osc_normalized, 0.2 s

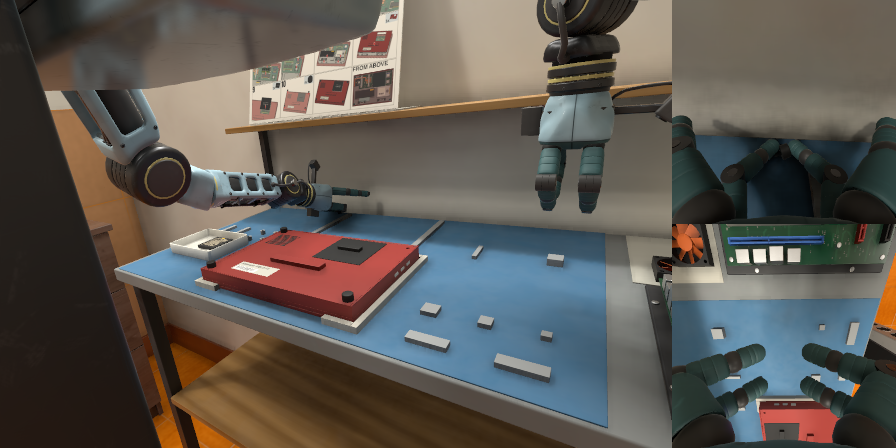R 370 -227 929, 0 1 -100, -100 0 0, 30, tips 19 -23 109, 19 23 109, -19 23 109, -19 -23 109. L 658 312 835, 92 -3 -38, 0 -100 7, 112, tips 19 92 115, 19 -92 115, -19 -13 132, -19 12 131. Base. Camera -114 -250 1073, 76 57 -30, 57 -81 -11

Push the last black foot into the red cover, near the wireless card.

[0.000, 0.000, 0.000, 0.000, 0.000, 0.000, 0.47, 0.000, 0.000, 0.000, 0.000, 0.000, 0.000, 0.000, 0.000, 0.000, 0.000, 0.000, 0.000, -0.051, 0.065, 0.009, 0.011, -0.008, -0.061, -1.00, 0.000, 0.000, 0.000, 0.000, 0.000, 0.000, 0.000, 0.000, 0.000, 0.000, 0.000, 0.000, 0.000, 0.000, 0.000]
